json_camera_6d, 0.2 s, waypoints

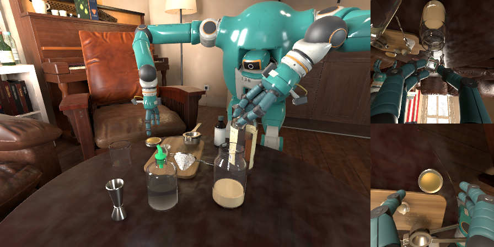R -147 15 874, 2 93 36, 9 -36 93, 108, tips 0 -63 145, 12 62 147, -12 62 147. L 139 -14 474, -63 71 33, -9 35 -93, 15, tips 0 17 145, 12 -19 147, -12 -13 145. Camera 402, -1 -94 -35
{"right": {"position": [-0.147, 0.015, 0.874], "rotation": [-0.996, -0.013, 0.088, 0.087, -0.356, 0.930], "gripper": 0.108, "thumb": [0.000, -0.063, 0.145], "index": [0.012, 0.062, 0.147], "middle": [-0.012, 0.062, 0.147]}, "left": {"position": [0.139, -0.014, 0.474], "rotation": [0.774, 0.613, 0.159, -0.088, 0.352, -0.932], "gripper": 0.015, "thumb": [0.000, 0.017, 0.145], "index": [0.012, -0.019, 0.147], "middle": [-0.012, -0.013, 0.145]}}

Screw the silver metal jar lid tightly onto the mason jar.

{"right": {"position": [-0.147, 0.015, 0.873], "rotation": [-0.996, -0.015, 0.090, 0.089, -0.357, 0.930], "gripper": 0.108, "thumb": [0.000, -0.063, 0.145], "index": [0.012, 0.062, 0.147], "middle": [-0.012, 0.062, 0.147]}, "left": {"position": [0.139, -0.014, 0.474], "rotation": [0.774, 0.613, 0.159, -0.088, 0.352, -0.932], "gripper": 0.001, "thumb": [0.000, 0.013, 0.144], "index": [0.012, -0.013, 0.145], "middle": [-0.012, -0.014, 0.146]}}
